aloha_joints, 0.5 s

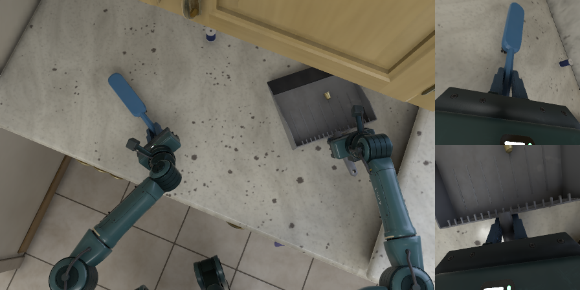R joints 75 94 -83 80 -84 65 -12, 395 -635 71, 30 -1 -95, -6 -100 -1, 22. L joints 78 -21 -92 44 -146 66 101, 620 -170 71, 74 -3 -67, 23 -92 30, 18. Torso joints 333. Camera 323 -230 1149, 17 -8 -98, -39 -92 1
[1.363, -0.363, -1.612, 0.776, -2.544, 1.155, 1.758, 0.16, 1.307, 1.643, -1.454, 1.399, -1.459, 1.127, -0.203, 0.20, 0.333]

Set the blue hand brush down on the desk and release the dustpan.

[1.303, -0.385, -1.650, 0.712, -2.581, 1.093, 1.781, 0.00, 1.264, 1.683, -1.487, 1.297, -1.402, 1.055, -0.225, 0.00, 0.333]
